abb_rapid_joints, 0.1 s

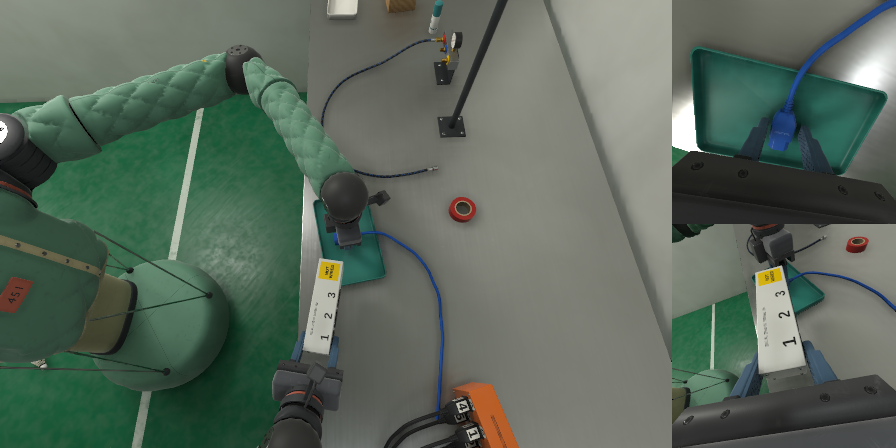R joints 61 44 -47 109 -80 71 -29, 761 -96 101, 7 77 -64, 100 -10 0, 52. L joints 80 39 -74 100 -96 101 73, 800 153 25, 0 0 -100, 24 -97 0, 42. Torso joints 463. Camera 828 -141 797, -6 39 -92, 100 6 -4
T_ROB_R: MoveAbsJ [60.5,44.0,-47.2,108.9,-80.3,71.4,-29.1], vmax, fine, tool0;
T_ROB_R: g_MoveTo 51.8;
T_ROB_L: MoveAbsJ [80.3,38.9,-73.6,99.9,-96.2,101.3,72.9], vmax, fine, tool0;
T_ROB_L: g_MoveTo 42.0;
Set_torso [462.8];

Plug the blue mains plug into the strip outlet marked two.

T_ROB_R: MoveAbsJ [60.3,44.0,-47.1,108.9,-80.2,71.2,-29.3], vmax, fine, tool0;
T_ROB_R: g_MoveTo 38.0;
T_ROB_L: MoveAbsJ [79.8,39.1,-73.8,100.0,-96.7,100.8,72.8], vmax, fine, tool0;
